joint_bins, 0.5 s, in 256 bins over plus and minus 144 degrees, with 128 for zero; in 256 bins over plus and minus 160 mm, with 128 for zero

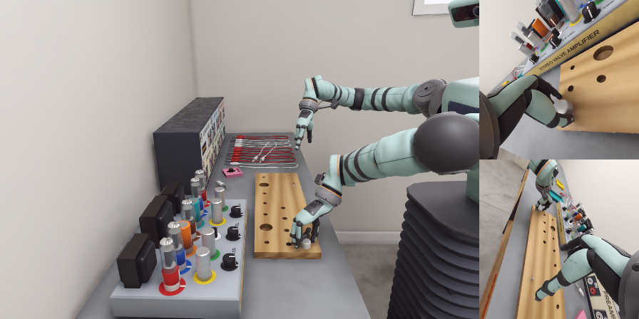R joints 54 73 -30 112 115 -81 14, 489 -225 181, 1 1 -100, 57 82 1, 61, tips 13 -11 103, 13 89 104, 5 37 62. L joints 97 43 -103 103 82 -93 151, 534 123 35, 1 0 -100, -86 -51 0, 23, tips 12 -15 104, 13 -64 105, 5 -37 62. Torso joints 224. Base. Camera 656 765 494, 5 -94 -35, -100 -4 -3

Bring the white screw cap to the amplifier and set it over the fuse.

128 128 128 128 128 128 128 191 128 128 128 128 128 128 128 128 128 128 128 128 128 128 128 128 44 128 123 128 128 132 128 128 128 128 128 128 128 128
